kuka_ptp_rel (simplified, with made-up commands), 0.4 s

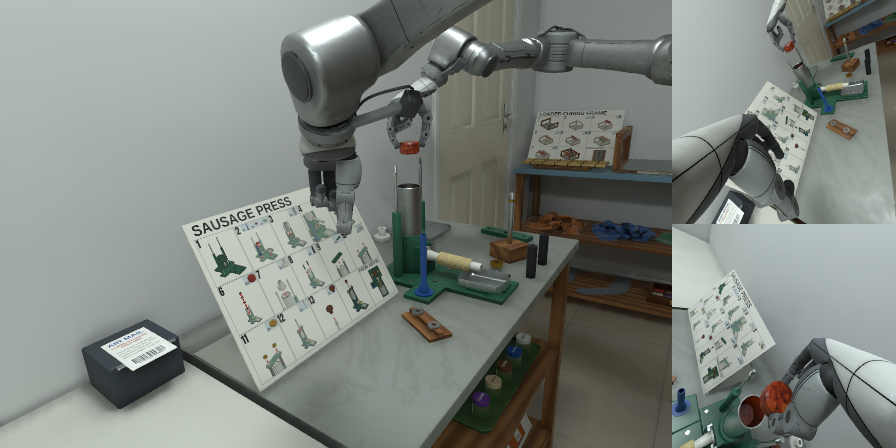R joints 90 49 -75 113 69 -63 54, 647 -1 1072, 0 0 -100, 81 59 0, 28, tips 13 18 134, 16 76 135, 7 49 68, -11 47 60. L joints 76 115 -82 124 122 -42 -30, 471 467 1023, 0 0 -100, -71 70 0, 20, tips 16 -25 122, 17 -76 123, 7 -47 80, -11 -43 71. Torso joints 693. Base. Camera 108 899 1202, 63 -72 -30, -77 -64 -7

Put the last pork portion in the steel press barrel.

R: PTP_REL {A1 0.01, A2 -0.60, A3 -0.08, A4 0.04, A5 -0.46, A6 -0.22, A7 0.64}
R: GRIP(12.6)
L: GRIP(19.3)
